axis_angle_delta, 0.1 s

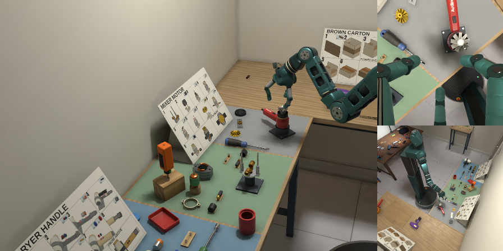R 462 -312 213, 14 -11 -98, -99 -4 -14, 73, tips 0 -45 152, 39 23 153, -39 22 153. Base. Camera 427 1411 1134, 22 -83 -52, -97 -21 -8

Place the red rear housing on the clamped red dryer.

position: 0.9 5.5 0.2; rotation: -0.48 -0.76 0.45 8.5; gripper: 7.5; thumb: 0.0 0.0 0.0; index: 0.0 0.1 0.0; middle: 0.0 0.1 0.0
base: 0.0 0.0 0.0
